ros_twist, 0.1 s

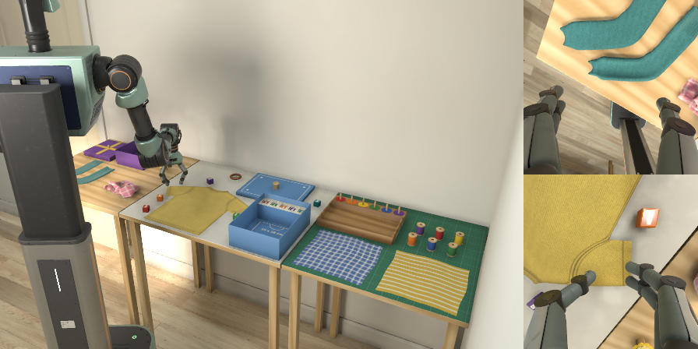R 458 -300 852, -1 0 -100, -4 100 0, 41, tips 0 -30 146, 12 28 147, -12 28 147. L 544 238 946, 0 0 -100, 0 -100 0, 126, tips 0 75 145, 12 -74 147, -12 -74 147. Base. Camera -1449 -622 1819, 90 -3 -44, -3 -100 0

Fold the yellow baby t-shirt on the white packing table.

right_twist: {linear: {x: 0.000, y: 0.000, z: 0.000}, angular: {x: 0.00, y: 0.00, z: 0.00}}
right_gripper: {position: 0.041}
right_thumb: {thumb_x: 0.000, thumb_y: 0.000, thumb_z: 0.000}
right_index: {index_x: 0.000, index_y: 0.000, index_z: 0.000}
right_middle: {middle_x: 0.000, middle_y: 0.000, middle_z: 0.000}
left_twist: {linear: {x: 0.000, y: 0.000, z: 0.000}, angular: {x: 0.00, y: 0.00, z: 0.00}}
left_gripper: {position: 0.126}
left_thumb: {thumb_x: 0.000, thumb_y: 0.000, thumb_z: 0.000}
left_index: {index_x: 0.000, index_y: 0.000, index_z: 0.000}
left_middle: {middle_x: 0.000, middle_y: 0.000, middle_z: 0.000}
cmd_vel: {linear: {x: 0.000, y: 0.000}, angular: {z: 0.00}}
